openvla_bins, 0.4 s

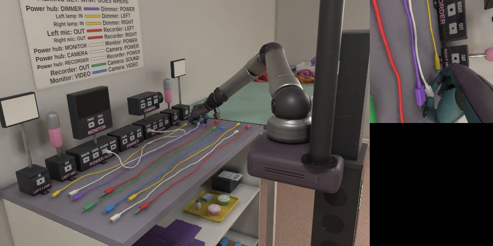R 73 4 1709, 5 61 79, -100 4 3, 3, tips 17 33 107, 18 59 108, 6 43 74, -10 40 66, -21 39 59. Base. Camera 519, -5 -95 -30

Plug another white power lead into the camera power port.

128 129 128 128 129 127 0 129 138 122 129 122 122 128 128 126 128 128 125 129 128 126 128 128 128
